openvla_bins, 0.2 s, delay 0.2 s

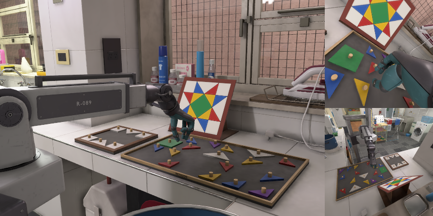R 77 120 1187, 3 98 22, 78 -15 60, 22, tips 14 29 122, 24 66 123, 6 66 123, -9 31 78, -18 32 70. Base. Camera 1307, -3 -98 -21

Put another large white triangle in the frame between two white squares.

154 130 116 130 155 135 60 128 128 128 128 128 128 128 128 128 128 128 128 128 128 128 128 128 128
